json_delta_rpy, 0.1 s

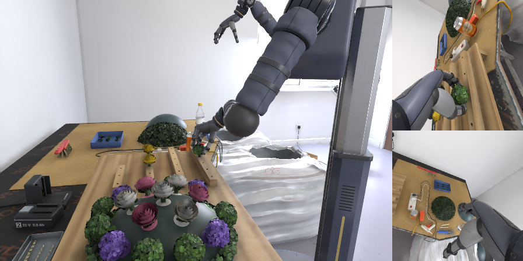R 456 -393 603, 0 0 -100, 100 0 0, 96, tips 15 -12 123, 21 106 124, 4 106 125, -13 107 122, -28 104 102. L 433 44 132, 24 40 -88, -85 52 0, 45, tips 15 -17 124, 24 -77 125, 6 -77 125, -10 -40 64, -21 -39 58. Base. Camera 71 1004 471, 36 -90 -24, -93 -37 1

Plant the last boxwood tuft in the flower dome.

{"left": {"position": {"x": 0.0, "y": -0.1, "z": 0.4}, "grip": 0.30, "index": {"index_x": -0.5, "index_y": 2.4, "index_z": -0.2}, "middle": {"middle_x": 0.0, "middle_y": 2.0, "middle_z": -0.6}, "ring": {"ring_x": 0.0, "ring_y": -0.1, "ring_z": -1.8}, "little": {"little_x": 0.4, "little_y": -0.9, "little_z": -1.7}}}
